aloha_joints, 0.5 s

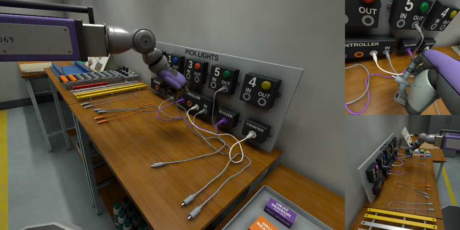R joints 18 90 31 -5 -53 35, 657 -184 147, 17 23 -96, 69 -72 -6, 0, tips 17 37 105, 19 57 102, 7 32 70, -8 28 64, -17 31 57. Torso joints 693. Base. Camera 232 -633 390, 61 65 -46, 75 -66 6
[0.319, 1.568, 0.031, -0.080, -0.926, 0.620, 0.00, 0.017, 0.037, 0.105, 0.019, 0.057, 0.102, 0.007, 0.032, 0.070, -0.008, 0.028, 0.064, -0.017, 0.031, 0.057, 0.693, 0.000, 0.000, 0.000]

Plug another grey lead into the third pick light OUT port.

[0.122, 1.586, 0.077, -0.552, -1.067, 1.534, 0.00, 0.021, 0.062, 0.083, 0.025, 0.035, 0.085, 0.007, 0.032, 0.070, -0.008, 0.028, 0.064, -0.016, 0.031, 0.058, 0.693, 0.000, 0.000, 0.000]
